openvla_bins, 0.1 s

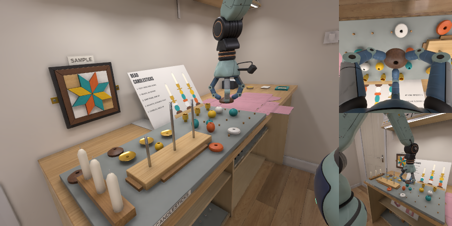R 220 -49 642, 10 95 31, -97 16 -20, 46, tips 0 -31 133, 27 16 133, -27 16 133. Base. Camera 1109, -9 -95 -31

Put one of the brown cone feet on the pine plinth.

114 125 117 128 127 127 56 128 128 128 128 128 128 128 128 128 128 128 128
